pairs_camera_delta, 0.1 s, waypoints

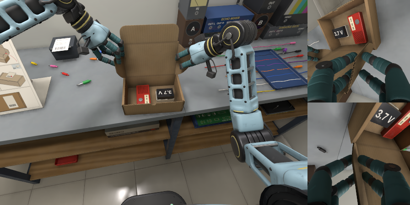R 110 -157 570, -50 9 86, -81 31 -50, 3, tips 18 -13 130, 19 6 128, -19 13 130, -19 -5 128. L -130 -159 525, 50 47 73, -86 13 50, 6, tips 19 12 131, 19 -9 129, -19 -13 131, -19 8 129. Base. Head -7 53. Camera 506, 0 -60 -80

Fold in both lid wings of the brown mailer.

R: position x=-14 y=+5 z=-3 rotation rx=-0.7 ry=+3.0 rz=+14.0 grip=-3 thumb thumb_x=+0 thumb_y=+7 thumb_z=-2 index index_x=+0 index_y=-5 index_z=-3 middle middle_x=+0 middle_y=-13 middle_z=-5 ring ring_x=+0 ring_y=+5 ring_z=-3 | L: position x=+13 y=+2 z=-1 rotation rx=-7.9 ry=-8.5 rz=-13.2 grip=-6 thumb thumb_x=+0 thumb_y=-8 thumb_z=-3 index index_x=+0 index_y=+9 index_z=-4 middle middle_x=+0 middle_y=+13 middle_z=-6 ring ring_x=+0 ring_y=-9 ring_z=-4 | head pan=-0.1 tilt=+0.0
